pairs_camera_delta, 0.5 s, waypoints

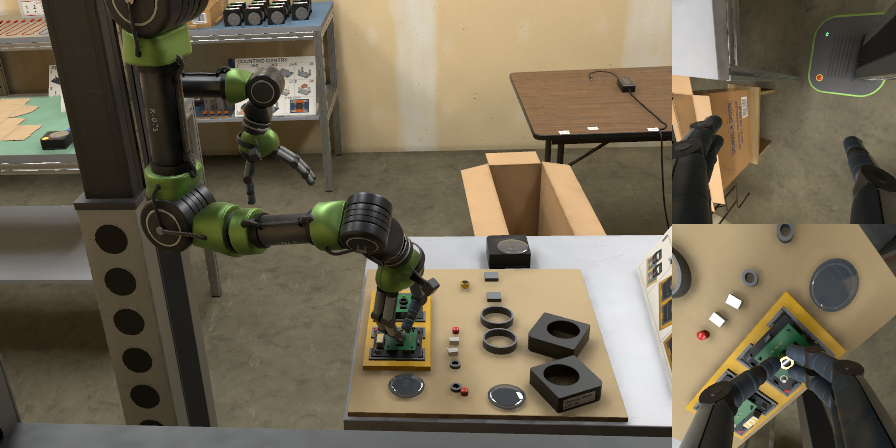R 110 175 1358, 5 89 45, -74 33 -58, 6, tips 0 -12 144, 12 11 145, -12 11 146. L -124 -81 1803, 39 84 38, -91 31 27, 126, tips 0 75 145, 12 -74 147, -12 -74 147. Base. Camera 1762, -6 -89 -45

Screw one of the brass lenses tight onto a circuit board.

R: position x=+0 y=-1 z=+0 rotation rx=+1.8 ry=+23.9 rz=+11.0 grip=+1 thumb thumb_x=+0 thumb_y=-1 thumb_z=+1 index index_x=+0 index_y=+1 index_z=+0 middle middle_x=+0 middle_y=+1 middle_z=+0 | L: position x=+0 y=+0 z=+0 rotation rx=+0.0 ry=+0.0 rz=-0.1 | base forward=+0 left=+0 turn_left=+0.0
